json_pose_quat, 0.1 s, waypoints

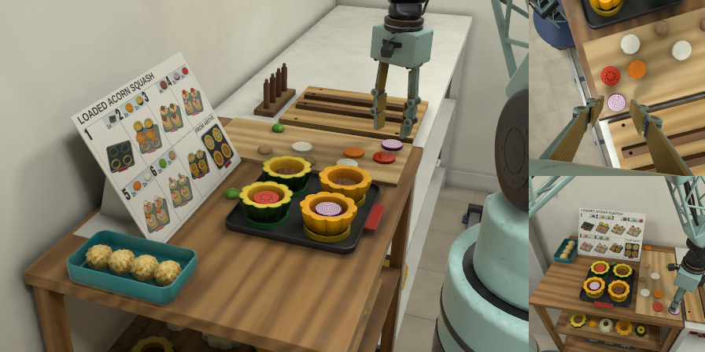R 11 -799 79, 1 2 -100, 67 -75 -1, 65. Base. Camera 424 618 713, -6 -88 -48, -100 7 0
{"arm": {"position": [0.011, -0.799, 0.079], "rotation": [0.006, -0.934, -0.357, -0.009], "gripper": 0.065}, "base": [0.000, 0.000, 0.000]}

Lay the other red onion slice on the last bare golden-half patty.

{"arm": {"position": [0.008, -0.804, 0.065], "rotation": [0.001, -0.934, -0.356, -0.002]}}
